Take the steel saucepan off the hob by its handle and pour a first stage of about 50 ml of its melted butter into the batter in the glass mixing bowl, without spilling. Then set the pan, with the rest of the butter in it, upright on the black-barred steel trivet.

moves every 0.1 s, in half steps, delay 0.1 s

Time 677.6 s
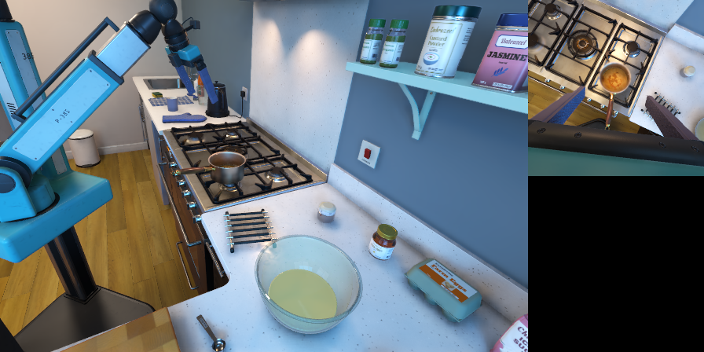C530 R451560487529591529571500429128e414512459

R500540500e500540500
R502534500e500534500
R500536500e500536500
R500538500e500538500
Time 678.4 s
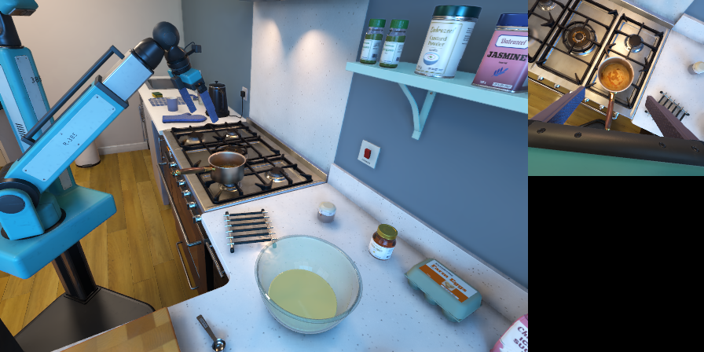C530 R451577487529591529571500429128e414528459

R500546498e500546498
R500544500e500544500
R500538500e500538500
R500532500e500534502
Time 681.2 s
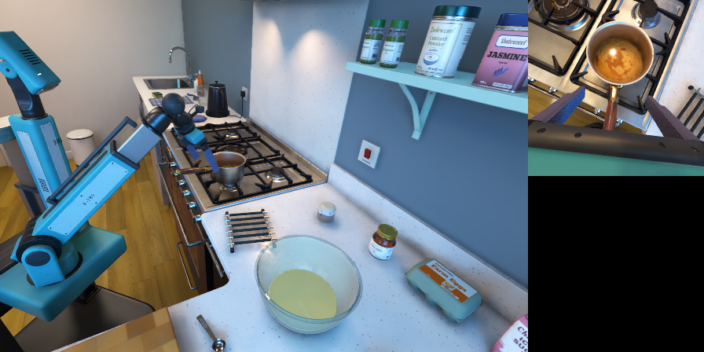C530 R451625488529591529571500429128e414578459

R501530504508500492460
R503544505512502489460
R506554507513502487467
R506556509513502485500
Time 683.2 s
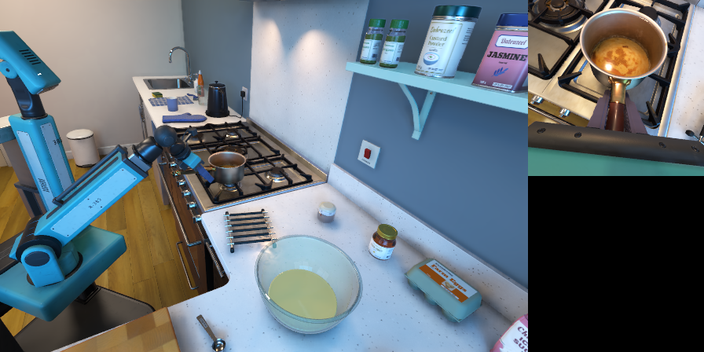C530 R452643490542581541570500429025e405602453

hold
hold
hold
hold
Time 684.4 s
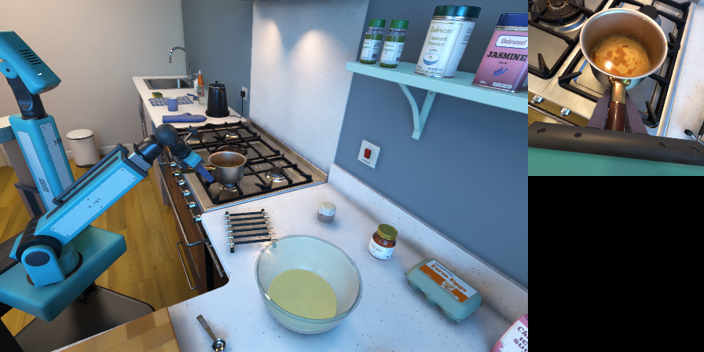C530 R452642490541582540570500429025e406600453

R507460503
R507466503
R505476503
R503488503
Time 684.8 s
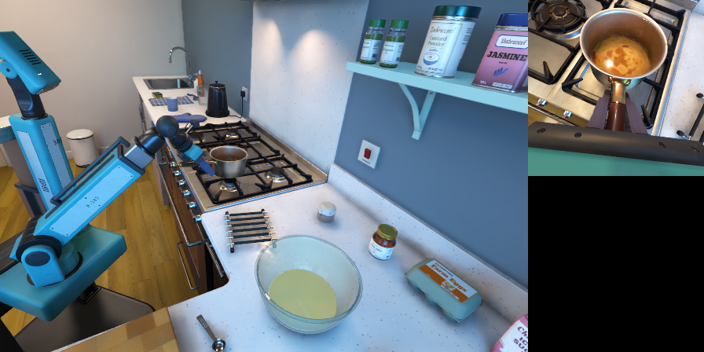C530 R454636491541582540570500429025e407594454

hold
hold
R500494500505500495500
hold
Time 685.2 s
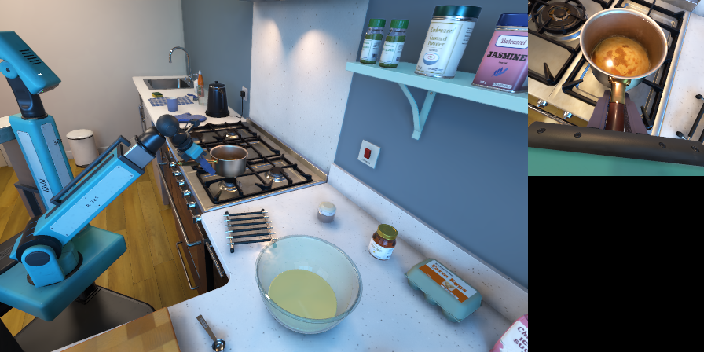C530 R454635491541582540570500429025e408593455

hold
R501492496503500497500
R504486491
R509480484
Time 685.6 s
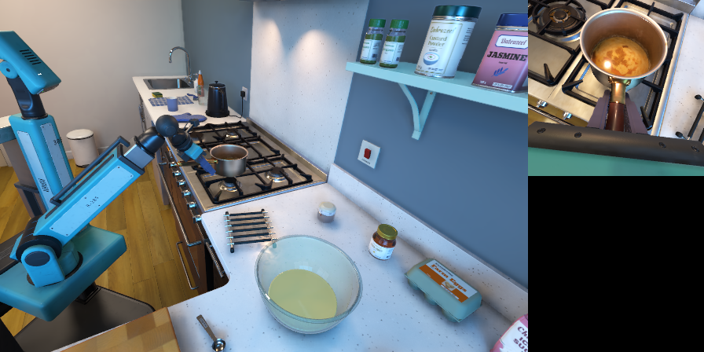C530 R454635491542581541570500429025e407594454

R513474477
R517466466503502495500
R523460454503504495500
R526456441503506497500
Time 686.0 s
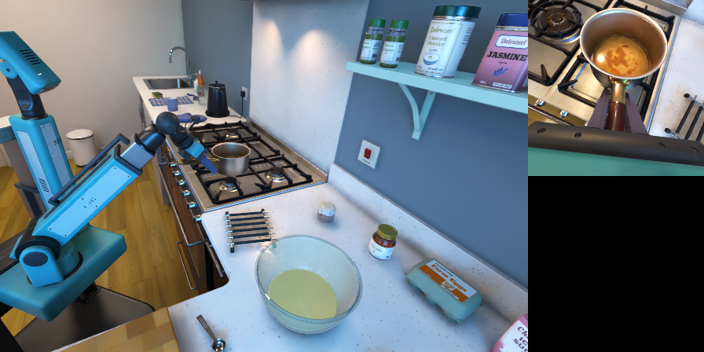C530 R457629485542581541570500428025e410590450

R530454430502508498500
R533454417502512498500
R533454409501514496500
R534458402503514495500
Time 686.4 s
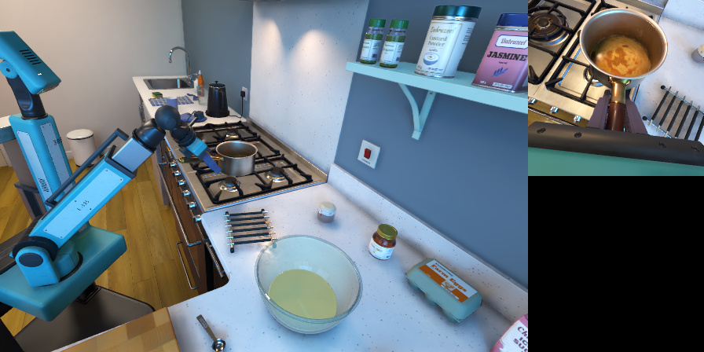C530 R464621470544581538565500424025e415582440

R533462400503516497500
R535464400502516498500
R537466400501518496500
R535470398501518496500
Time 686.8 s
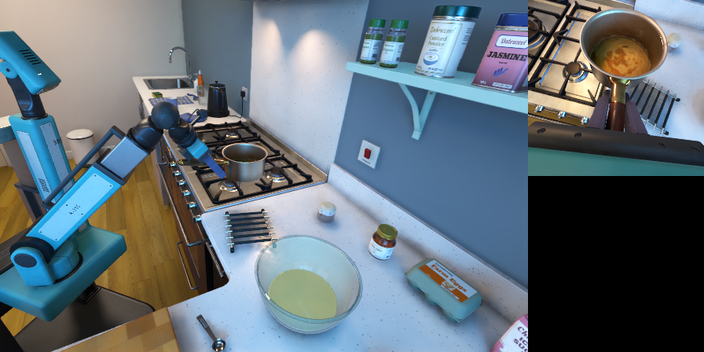C530 R472613449548581533556501417025e419575426

R535474398501518496500
R537476398499518496500
R538478395495518495500
R538480393490518492500
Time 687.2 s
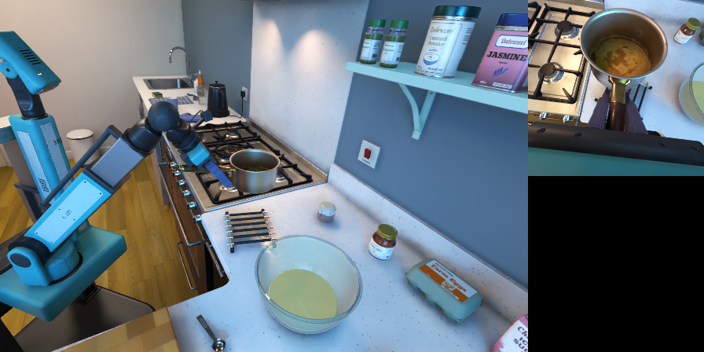C530 R480609427552581526545500411025e424570412

R538482393488516490500
R538484393483516489500
R540486393479516488500
R539488391477516489500
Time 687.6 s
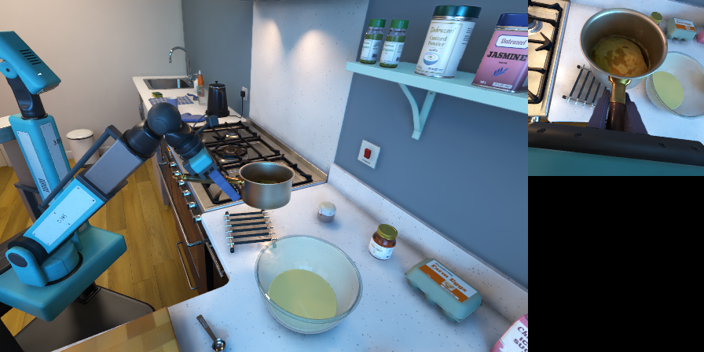C530 R488606405558581510534488407025e429567401

R539490391475514489500
R539492389471514488500
R537492391469514488500
R537494391469512488500
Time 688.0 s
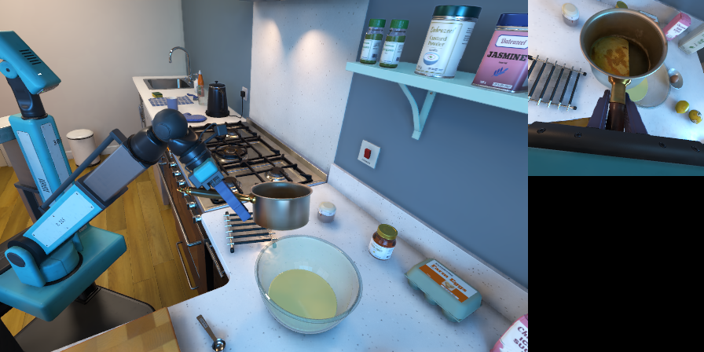C530 R498605379563576485521465409025e435568393

R537496391469510488500
R537500391467510489500
R536502394465508491500
R534506402470506492500
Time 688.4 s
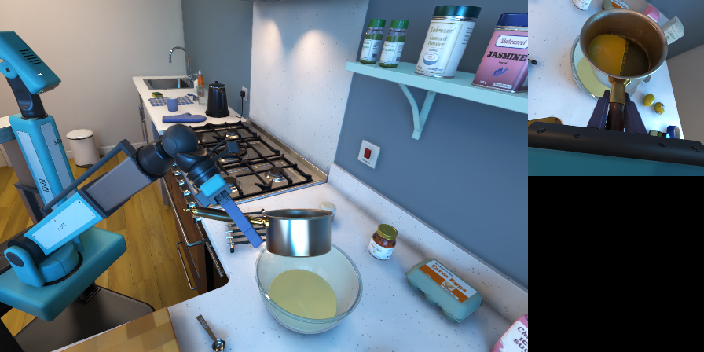C530 R506606356564567463513443419025e442574386

R530510413474504492500
R526512425478502493500
R521516440484500493500
R517514455490498494500
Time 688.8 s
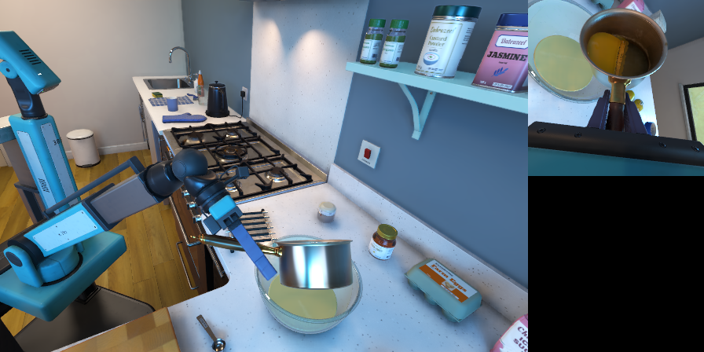C530 R512609341565560452510432428025e446581381

R511514467495500495500
R508508480497500497500
R504504489
R501500496
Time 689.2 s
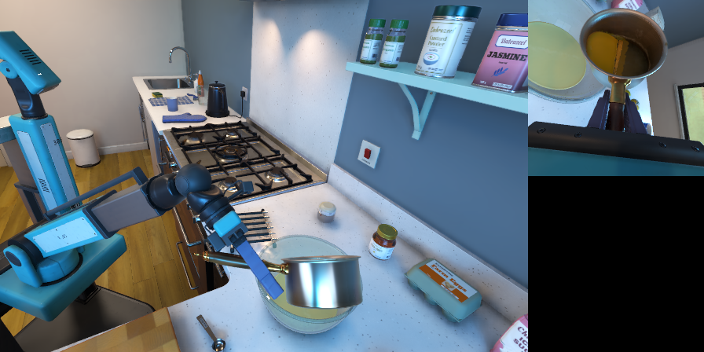C530 R514612334565557450510429431025e448585376

R500498500499500494500
hold
hold
hold
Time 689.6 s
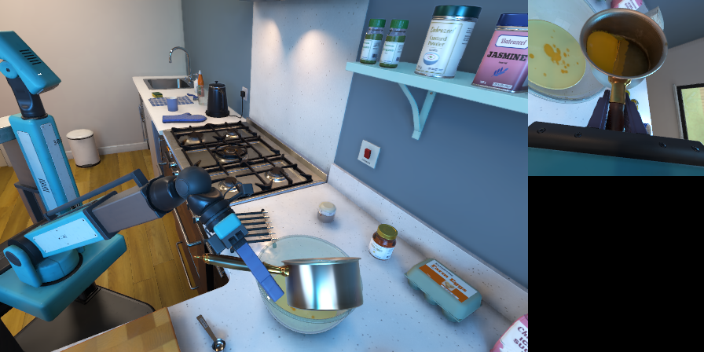C530 R514613334566556450509428431025e448587376

hold
hold
R498492500
hold
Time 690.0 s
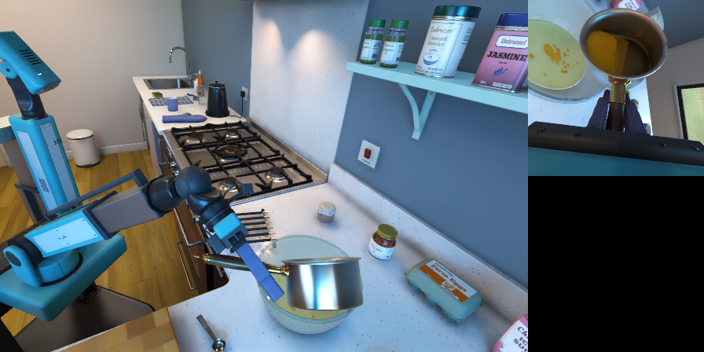C530 R514613334566557450509428431025e448587376

hold
hold
hold
hold
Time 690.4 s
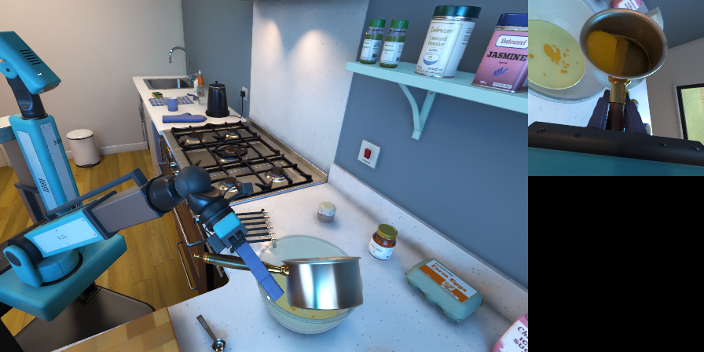C530 R514613334566557450509428431025e448586376

hold
hold
R498494502499500496500
R500492502497500495500
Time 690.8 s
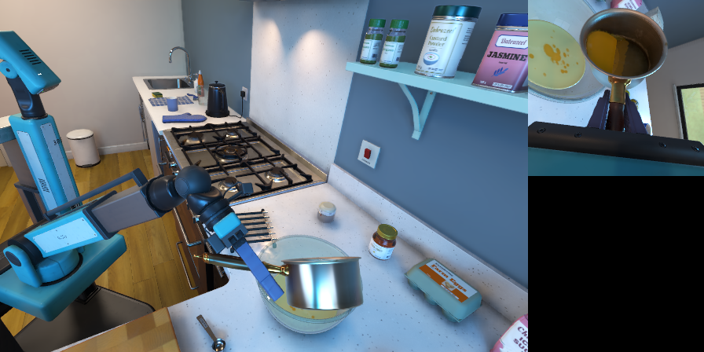C530 R514613334566556450509428431025e448586376

R500490502493500495500
R498488502490500494500
R499486504489500494500
R499484504487500495500
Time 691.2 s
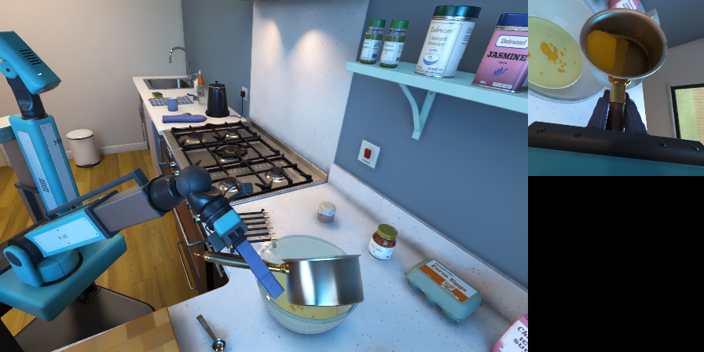C530 R514611334566553447508424435025e448587377

R501482506485498495500
R499480506482498494500
R497480505482500494500
R497482507482500494500
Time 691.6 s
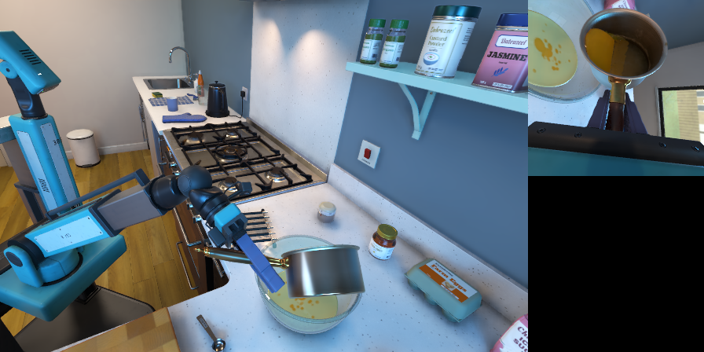C530 R514608335567545441508417445025e447589381

R499482506484500493500
R499482506485500495500
R499484506487500495500
R499488506489500494500
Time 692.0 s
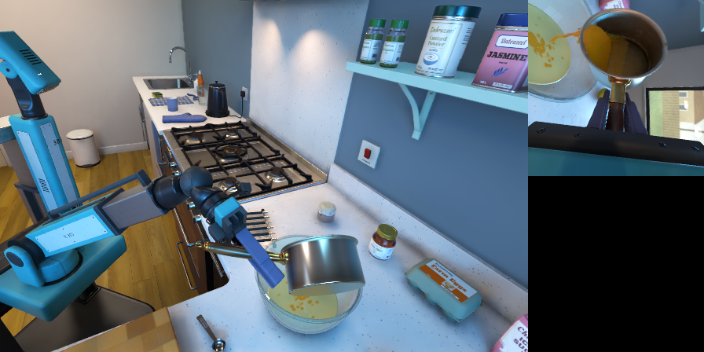C530 R514606336567537436506411456025e446592386

R499490504493500495500
hold
R498494500499500496500
hold
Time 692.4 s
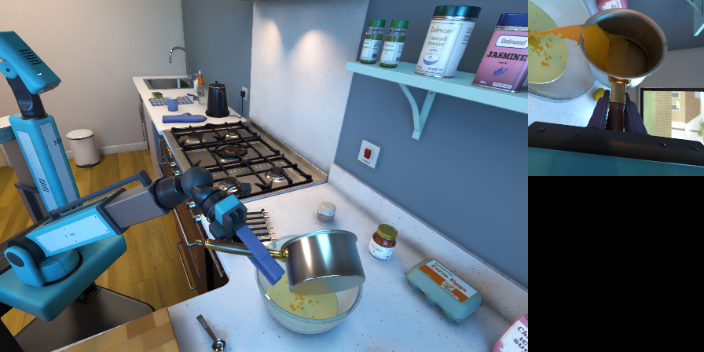C530 R514604337568533434506409460025e446594388

hold
R500496500499500496500
hold
hold
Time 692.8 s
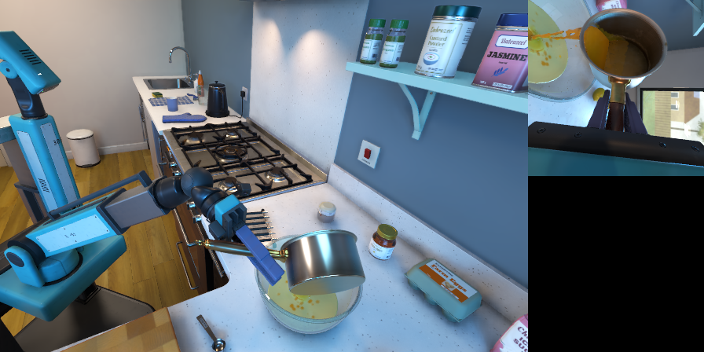C530 R514605337568533434506408460025e446594388

R498498500503500497500
R498502498509500496500
R499506494516500497500
R500512492520500500500
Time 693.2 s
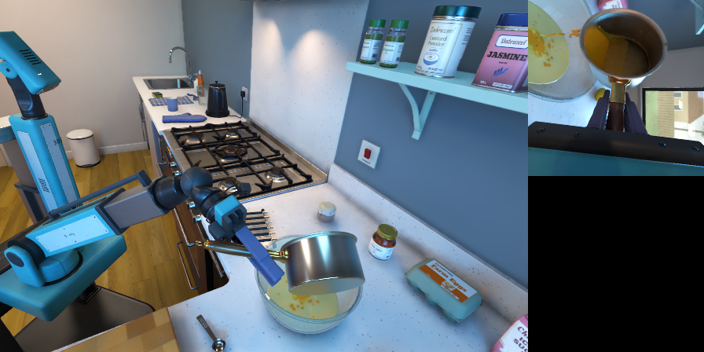C530 R514605336568536436506410456025e446593387

R501516494525500501500
R501518494528500498500
R498518492528500498500
R499516494524500499500
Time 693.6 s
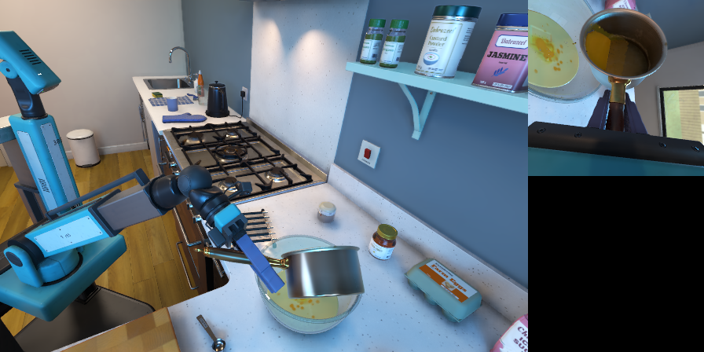C530 R515610335567549444508420441025e447589381

R499510496518502498500
R500504500512502497500
hold
hold
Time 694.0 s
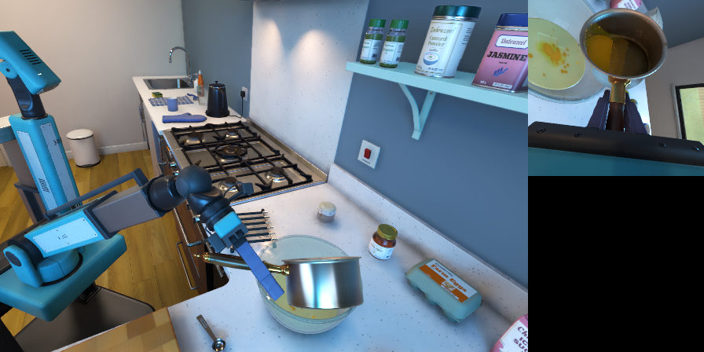C530 R514613334565556449509428432025e448586376

hold
hold
hold
hold
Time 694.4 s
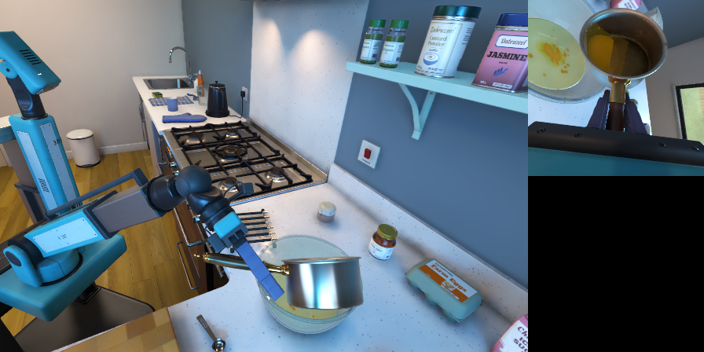C530 R514612334565556449509428432025e448586376

hold
hold
hold
hold
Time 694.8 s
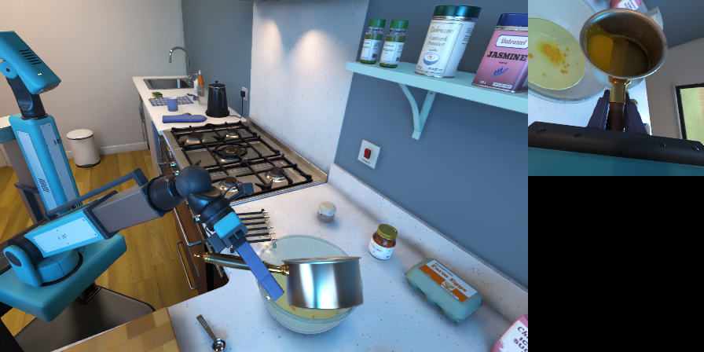C530 R514612334565556449509428432025e448586376

hold
hold
hold
hold
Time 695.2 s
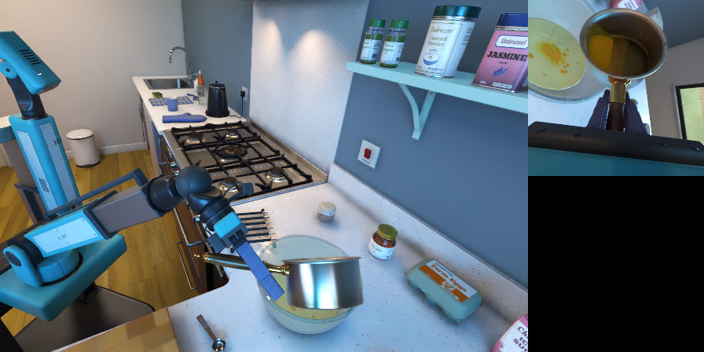C530 R514612334565556449509428432025e448586376

hold
hold
hold
R498490502
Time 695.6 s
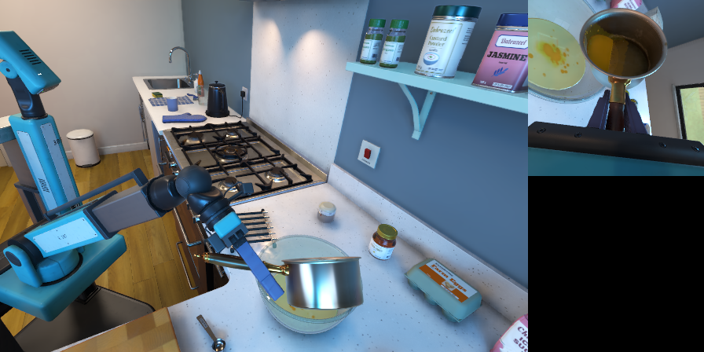C530 R514612334565556449509428432025e448586376

R497484505501500496500
R494474511503500497500
R492466520507498496500
R487458534514498497500
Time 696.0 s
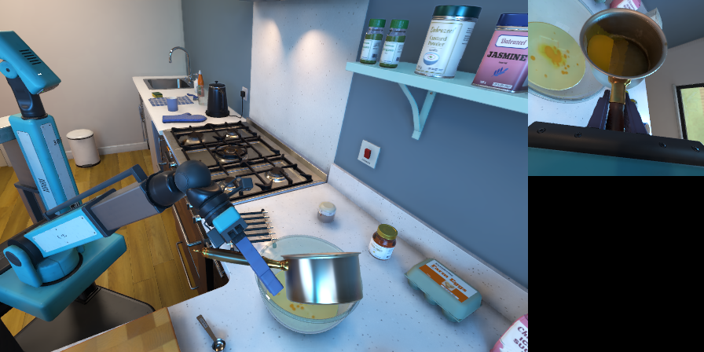C530 R514609335565557450510429430025e448584376

R480456548522498497500
R475464563529496500500
R471472572533494501500
R469482574535492502500
